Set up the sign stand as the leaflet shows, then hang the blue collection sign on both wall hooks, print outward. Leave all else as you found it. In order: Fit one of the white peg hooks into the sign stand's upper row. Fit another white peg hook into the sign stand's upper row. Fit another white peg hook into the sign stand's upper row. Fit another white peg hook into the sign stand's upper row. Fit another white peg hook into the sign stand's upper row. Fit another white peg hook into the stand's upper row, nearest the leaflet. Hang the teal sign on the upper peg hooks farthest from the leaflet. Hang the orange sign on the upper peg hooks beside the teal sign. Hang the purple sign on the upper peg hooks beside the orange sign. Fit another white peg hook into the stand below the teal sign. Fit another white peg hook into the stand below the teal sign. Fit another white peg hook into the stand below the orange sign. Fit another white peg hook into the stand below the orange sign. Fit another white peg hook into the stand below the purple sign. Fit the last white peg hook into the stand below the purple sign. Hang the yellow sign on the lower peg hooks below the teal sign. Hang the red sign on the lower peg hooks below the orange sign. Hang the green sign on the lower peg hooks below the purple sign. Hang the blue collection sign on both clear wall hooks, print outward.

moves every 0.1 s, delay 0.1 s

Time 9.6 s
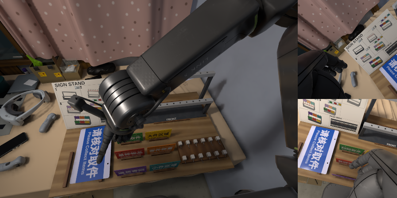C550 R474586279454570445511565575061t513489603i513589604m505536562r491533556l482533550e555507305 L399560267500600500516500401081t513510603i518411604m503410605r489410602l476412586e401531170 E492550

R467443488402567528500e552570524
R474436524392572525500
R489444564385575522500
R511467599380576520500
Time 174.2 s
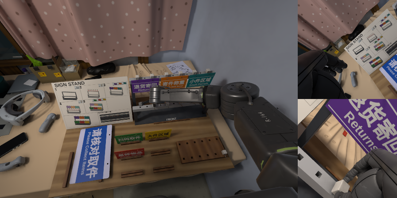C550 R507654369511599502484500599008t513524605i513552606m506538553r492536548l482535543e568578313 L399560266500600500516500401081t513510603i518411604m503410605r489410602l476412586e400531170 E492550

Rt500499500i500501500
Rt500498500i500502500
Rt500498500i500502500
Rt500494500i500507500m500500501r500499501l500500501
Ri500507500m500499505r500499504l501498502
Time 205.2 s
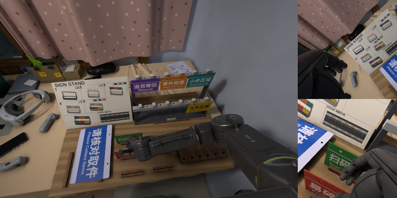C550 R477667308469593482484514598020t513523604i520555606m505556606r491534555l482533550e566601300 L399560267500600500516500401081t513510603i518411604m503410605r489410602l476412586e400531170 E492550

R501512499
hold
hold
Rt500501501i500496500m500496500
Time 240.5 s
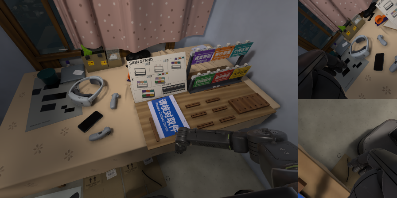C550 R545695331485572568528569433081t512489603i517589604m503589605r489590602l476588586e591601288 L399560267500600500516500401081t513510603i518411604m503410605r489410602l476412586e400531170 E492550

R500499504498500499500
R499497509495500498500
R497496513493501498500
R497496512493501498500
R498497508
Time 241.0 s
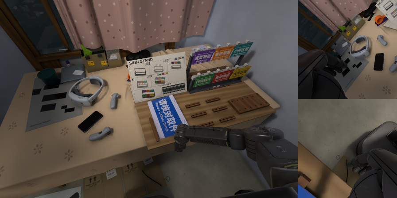C550 R544695333486575565529566430081t512489603i517589604m503589605r489590602l476588586e588601290 L399560267500600500516500401081t513510603i518411604m503410605r489410602l476412586e400531171 E492550

hold
R500499500499500500500
hold
R501500500
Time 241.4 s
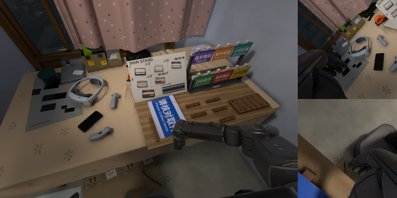C550 R543694335488578561529562427081t512489603i517589604m503589605r489590602l476588586e586600292 L399560267500600500516500401081t513510603i518411604m503410605r489410602l476412586e400531170 E492550

R501500500
hold
R501503499
R502508499500500499500
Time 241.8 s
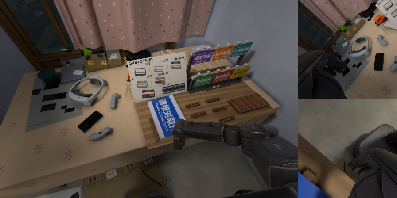C550 R543694336488578561529561427081t512489603i517589604m503589605r489590602l476588586e586600292 L399560267500600500516500401081t513510603i518411604m503410605r489410602l476412586e400531170 E492550

R502511500
R501511500
R501510499
R501508498
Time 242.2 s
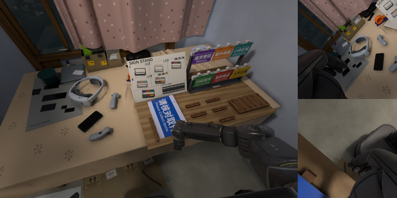C550 R544698336488579561530561427081t512489603i517589604m503589605r489590602l476588586e584602292 L399560267500600500516500401081t513510603i518411604m503410605r489410602l476412586e400531170 E492550

R502505495
R504502490
R506500483499500500500
R507500478
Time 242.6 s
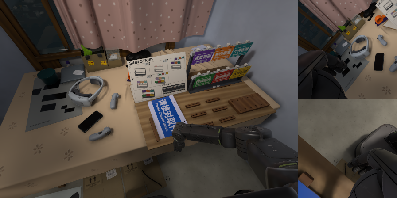C550 R544700335488579561530561427081t512488603i517589604m503589605r489590602l476588586e584603291 L399560267500600500516500401081t513510603i518411604m503410605r489410602l476412586e400531170 E492550

R508500474t500503501
R508500473
R509500473
R509500473t501504501
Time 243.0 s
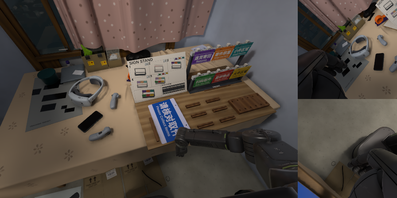C550 R547700326489579560530561426081t512488603i517589604m503589605r489590602l476588586e589602288 L399560267500600500516500401081t513510603i518411604m503410605r489410602l476412586e400531170 E492550

R509500473
R508500473t501504502
R508500473
R508500475t500505502
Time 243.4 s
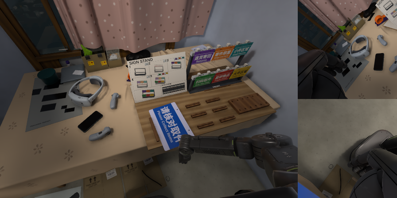C550 R550700317489579560530561426081t513488603i517589604m503589605r489590602l476588586e594602284 L399560267500600500516500401081t513510603i518411604m503410605r489410602l476412586e400531171 E492550

R507500478
R506500483
R503500490
hold
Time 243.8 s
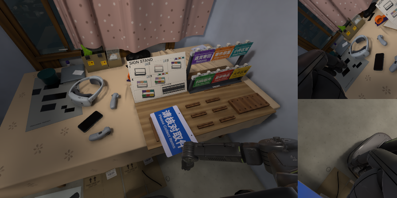C550 R552700310488579560530561426081t513491604i517589604m503589605r489590602l476588586e598601281 L399560267500600500516500401081t513510603i518411604m503410605r489410602l476412586e400531171 E492550

Rt499501500
hold
Rt499500500
Rt499501501i500498501m500498500r500498500l500498501
R500495500502500500500t500502501
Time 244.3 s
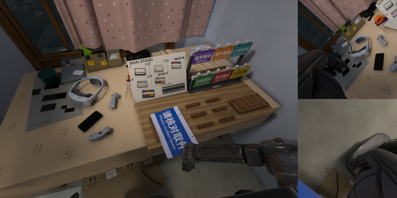C550 R553700308489579560530560426081t513491604i517589604m503589605r489590602l476588586e598601281 L399560267500600500516500401081t513510603i518411604m503410605r489410602l476412586e400531171 E492550

R499490501503500501500t500501500i500495501r500497500
R499489503506499502500t500504501i500497501r500494500l500497501
R500492504508499503500t500509502i500495501m500498500l500498501
R501496505512498504500t500510502i500496501m500497500
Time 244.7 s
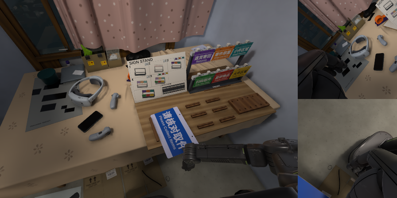C550 R552697309487576564529564429080t513493604i517585606m503587605r489584602l477582589e600600280 L399560267500600500516500401081t513510603i518411604m503410605r489410602l476412586e400531171 E492550

R501498505514498504500t500501500i500497500m500496500r500497500l500499501
R501500505517498505500t500499499i500498499m500495500r500497500
R501502506518497506500t500498499m500495500r500495500l500497501
R502503506520497506500i500497499m500495500r500496500
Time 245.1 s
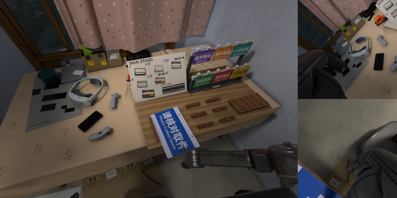C550 R552696312482563575527577442070t513498606i517580606m503582605r489580602l477580590e602600277 L399560267500600500516500401081t513510603i518411604m503410605r489410602l476412586e400531171 E492550

R502503507521497506500t500502499i500496500m500495500r500495500l500497501
R501502509521497507500i500495500m500495500r500496500l500497501
R500502510521497507500t500506500i500494500m500495500r500495500l500495501
R499501511520497507500t500504500i500495500m500495500r500496500
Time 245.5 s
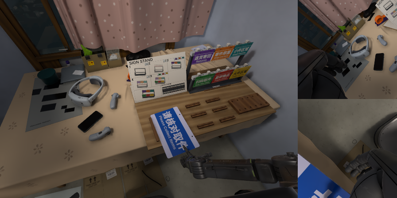C550 R552696316474541588521591464063t513500605i517575605m503576605r490575602l477576591e603603271 L399560267500600500516500401081t513510603i518411604m503410605r489410602l476412586e400531171 E492550

R498501512520497506500t500506500i500495500m500495500r500495500l500495500
R498500513519497506500i500495500m500495500r500496500l500497500
R498500513517497505500t500506500i500495500m500495500r500495500l500496500e491511491
R498499512515498505500i500496500m500495500r500496500l500497500
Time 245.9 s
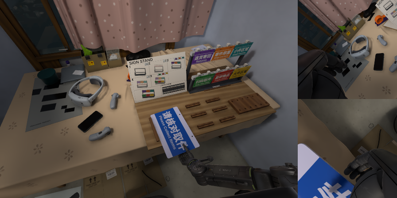C550 R551696320470520593515598484052t513506605i517570605m503571605r490570602l477570591e602608265 L399560267500600500516500401081t513510603i518411604m503410605r489410602l476412586e400531171 E492550

R498498512512498504500t500504500i500495500m500495500r500495500l500495500
R498498510509499503500t500504500i500496500m500495500r500496500
R498497509506499502500t500504500i500495500m500495500r500495500l500495500
R498497507t500504500i500496500m500495500r500496500
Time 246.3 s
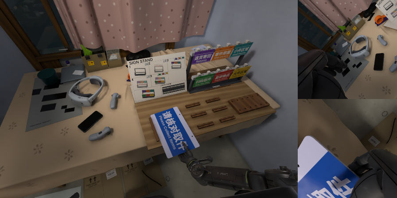C550 R550695325466503594510600501040t513511605i517564605m503564605r490564602l477565592e599611263 L399560267500600500516500401081t513510603i518411604m503410605r489410602l476412586e400531171 E492550

R498496506t500505500i500495500m500495500r500495500l500495500
R498496505t500505500i500496500m500495500r500496500
R499496503t500505500m500497500
Rt500505500
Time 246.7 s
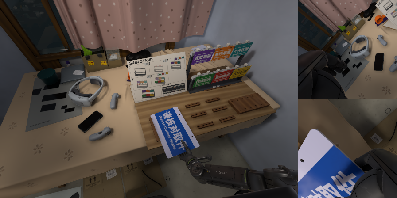C550 R549693327466501594509600502029t513517605i517558605m503558605r490558602l477560592e598611264 L399560267500600500516500401081t513510603i518411604m503410605r489410602l476412586e400531171 E492550

Rt500510498i500495499m500497499
R500499500t501518495i500490498m500495498
Rt500503500i500498500m500497500r500497500l500497500
Rt499500502i500498501m500496501r500495500l500495500
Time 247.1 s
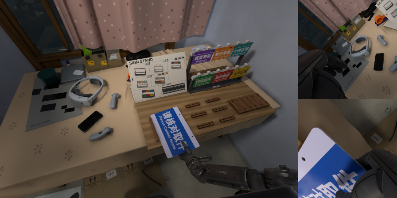C550 R549693327466501594509600502015t513526603i517553604m503555605r490558602l477560592e598611264 L399560267500600500516500401081t513510603i518411604m503410605r489410602l476412586e400531171 E492550

Rt499496502i500499501l500495500
Rt500501500m500495500r500495500l500495500
Rt500505500i500495500m500495500r500495500l500495500
Rt500504500i500496500m500495500r500495500l500495500
